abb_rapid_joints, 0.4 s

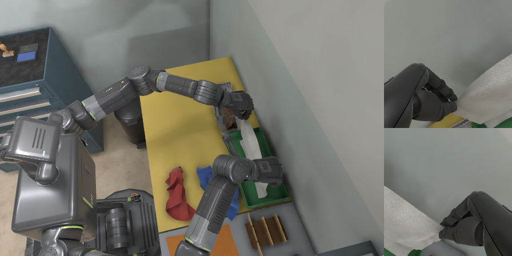R joints 111 26 -89 75 -119 69 -125, 693 -119 249, 22 0 -98, 98 -1 22, 0, tips 15 40 126, 21 53 126, 3 49 127, -12 47 122, -28 49 109. L joints 101 24 -73 74 53 -75 47, 698 119 240, 21 0 -98, -98 1 -21, 0, tips 15 -40 125, 22 -52 126, 4 -51 125, -12 -47 121, -27 -48 110. Torso joints 211. Base. Camera 431 -357 1037, 7 51 -86, 97 -23 -6
T_ROB_R: MoveAbsJ [111.3,25.8,-88.6,74.9,-118.9,69.3,-125.2], vmax, fine, tool0;
T_ROB_R: g_MoveTo 0.0;
T_ROB_R: Set_thumb [14.7,40.0,126.2];
T_ROB_R: Set_index [21.1,53.1,126.4];
T_ROB_R: Set_middle [3.0,48.8,126.8];
T_ROB_R: Set_ring [-12.4,47.0,121.9];
T_ROB_R: Set_little [-27.6,48.8,109.2];
T_ROB_L: MoveAbsJ [101.4,24.4,-73.3,73.6,52.5,-74.8,47.4], vmax, fine, tool0;
T_ROB_L: g_MoveTo 0.0;
T_ROB_L: Set_thumb [15.0,-39.6,125.3];
T_ROB_L: Set_index [21.9,-51.7,126.0];
T_ROB_L: Set_middle [4.2,-50.8,125.2];
T_ROB_L: Set_ring [-12.3,-46.8,121.3];
T_ROB_L: Set_little [-27.2,-48.4,109.6];
Set_torso [210.9];
Set_base [0.0,0.0,0.0];

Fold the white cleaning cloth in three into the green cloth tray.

T_ROB_R: Set_thumb [16.4,62.8,118.5];
T_ROB_R: Set_index [20.0,42.0,122.4];
T_ROB_R: Set_middle [4.2,42.4,123.5];
T_ROB_R: Set_ring [-12.4,47.8,121.2];
T_ROB_R: Set_little [-27.5,48.8,109.3];
T_ROB_L: Set_thumb [16.6,-57.7,118.8];
T_ROB_L: Set_index [20.5,-41.6,122.0];
T_ROB_L: Set_middle [4.5,-46.6,123.0];
T_ROB_L: Set_ring [-12.2,-47.4,121.2];
T_ROB_L: Set_little [-27.1,-48.4,109.6];
